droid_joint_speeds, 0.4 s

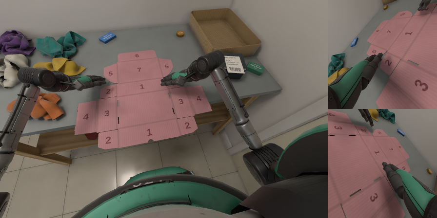R joints 15 20 -12 115 30 -90 -6, 451 -160 816, -16 -4 -99, 86 48 -16, 29, tips 55 104 74, 26 143 97, 4 154 102, -17 145 98, -39 120 89. L joints 23 33 -18 102 41 -75 -2, 513 211 800, -11 0 -99, -90 42 10, 29, tips 56 -104 74, 27 -143 97, 5 -153 102, -17 -145 97, -39 -121 88. Torso joints 249. Base. Camera 121 -15 1285, 49 -12 -86, -20 -98 2

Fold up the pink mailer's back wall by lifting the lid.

[-0.24, 0.17, 0.14, 0.04, 0.55, 0.31, -0.71, 0.70, 0.000, 0.000, 0.000, 0.000, 0.000, 0.000, 0.000, 0.000, 0.000, 0.000, 0.000, 0.000, 0.000, 0.000, 0.000, -0.02, 0.09, 0.15, -0.48, 0.71, 0.52, -1.11, 0.70, 0.000, 0.000, 0.000, 0.000, 0.000, 0.000, 0.000, 0.000, 0.000, 0.000, 0.000, 0.000, 0.000, 0.000, 0.000, 0.000, 0.000, 0.000, 0.000]
